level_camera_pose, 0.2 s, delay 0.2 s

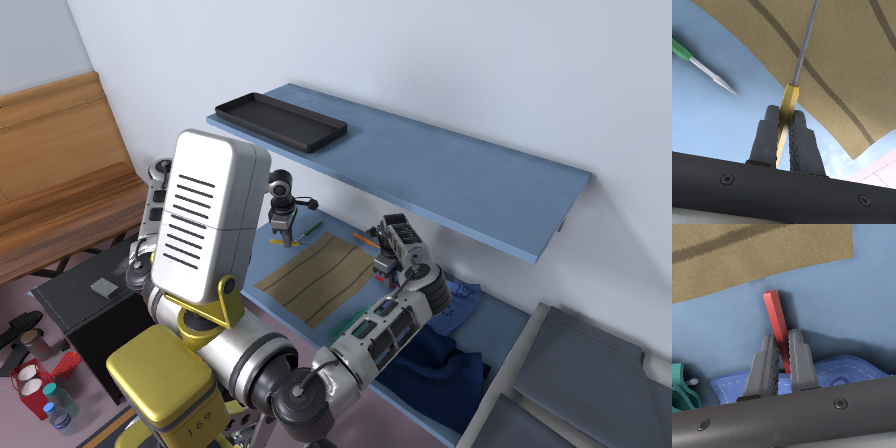R 132 860 798, 0 100 1, 64 -1 77, 12. L -165 803 918, 0 100 0, -16 0 -99, 12. Base. Camera 873, -2 63 78, 100 3 0
R533715449500600501564499577012 L459701479500600500484500401012 B500500500

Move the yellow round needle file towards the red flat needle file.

R533715449500600501564499577000 L463702466499600500456500410000
